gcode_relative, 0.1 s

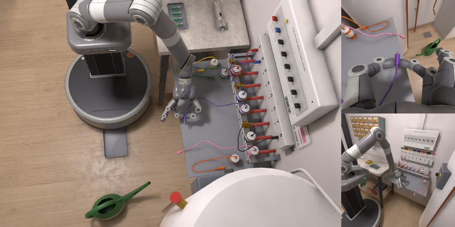R 491 409 62, 78 -4 -63, -22 -95 -21, 9, tips 0 -20 157, 30 103 172, 0 12 160, -30 102 172. Base. Camera 955 191 1597, -30 9 -95, 11 99 6

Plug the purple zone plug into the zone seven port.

G91 G1 X2.6 Y12.1 Z20.1 A-3.5 B0.6 C5.6 S0.0
M100 (thumb) 0.0 1.0 0.2
M100 (index) 0.0 -2.0 1.2
M100 (middle) 0.0 -2.4 -0.7
M100 (ring) 0.0 -1.2 0.3
